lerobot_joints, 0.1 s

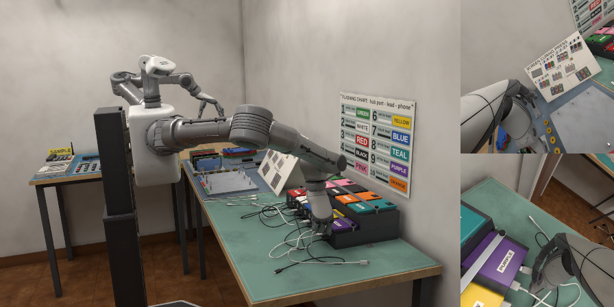R joints 80 83 -102 95 -90 67 -55, 542 -430 62, 6 43 -90, -9 -89 -44, 0, tips 18 39 122, 22 53 123, 7 48 68, -11 47 61. L joints 77 139 -72 129 -70 52 -169, 355 448 333, 0 0 -100, -100 0 0, 104, tips 9 10 133, 25 -112 135, 6 -113 135, -11 -113 131. Torso joints 710. Base. Camera -4 -1508 633, 22 95 -24, 97 -24 -5
{"right_j1.pos": 80.4, "right_j2.pos": 82.9, "right_j3.pos": -102.2, "right_j4.pos": 95.0, "right_j5.pos": -90.1, "right_j6.pos": 66.8, "right_j7.pos": -55.4, "right_grip.pos": 0, "right_thumb_x.pos": 17.8, "right_thumb_y.pos": 38.9, "right_thumb_z.pos": 122.1, "right_index_x.pos": 21.9, "right_index_y.pos": 53.2, "right_index_z.pos": 123.1, "right_middle_x.pos": 7.3, "right_middle_y.pos": 48.2, "right_middle_z.pos": 68.0, "right_ring_x.pos": -10.8, "right_ring_y.pos": 46.6, "right_ring_z.pos": 60.8, "left_j1.pos": 77.4, "left_j2.pos": 138.5, "left_j3.pos": -72.4, "left_j4.pos": 128.5, "left_j5.pos": -70.1, "left_j6.pos": 52.2, "left_j7.pos": -169.5, "left_grip.pos": 100, "left_thumb_x.pos": 8.8, "left_thumb_y.pos": 9.9, "left_thumb_z.pos": 133.1, "left_index_x.pos": 24.9, "left_index_y.pos": -112.4, "left_index_z.pos": 134.8, "left_middle_x.pos": 6.5, "left_middle_y.pos": -112.6, "left_middle_z.pos": 135.3, "left_ring_x.pos": -11.4, "left_ring_y.pos": -113.2, "left_ring_z.pos": 131.3, "t1.pos": 709.9, "forward.pos": 0.0, "left.pos": 0.0, "turn_left.pos": 0.0}

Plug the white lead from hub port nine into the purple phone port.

{"right_j1.pos": 80.7, "right_j2.pos": 81.9, "right_j3.pos": -102.1, "right_j4.pos": 94.5, "right_j5.pos": -89.7, "right_j6.pos": 68.4, "right_j7.pos": -50.6, "right_grip.pos": 0, "right_thumb_x.pos": 17.9, "right_thumb_y.pos": 46.8, "right_thumb_z.pos": 119.0, "right_index_x.pos": 21.9, "right_index_y.pos": 45.6, "right_index_z.pos": 118.4, "right_middle_x.pos": 7.3, "right_middle_y.pos": 48.2, "right_middle_z.pos": 68.6, "right_ring_x.pos": -10.8, "right_ring_y.pos": 46.6, "right_ring_z.pos": 60.7, "left_j1.pos": 77.4, "left_j2.pos": 138.4, "left_j3.pos": -72.4, "left_j4.pos": 128.5, "left_j5.pos": -70.1, "left_j6.pos": 52.2, "left_j7.pos": -169.4, "left_grip.pos": 100, "left_thumb_x.pos": 8.8, "left_thumb_y.pos": 9.9, "left_thumb_z.pos": 133.1, "left_index_x.pos": 24.9, "left_index_y.pos": -112.4, "left_index_z.pos": 134.9, "left_middle_x.pos": 6.5, "left_middle_y.pos": -112.6, "left_middle_z.pos": 135.3, "left_ring_x.pos": -11.4, "left_ring_y.pos": -113.2, "left_ring_z.pos": 131.3, "t1.pos": 709.9, "forward.pos": 0.1, "left.pos": 0.0, "turn_left.pos": 0.0}
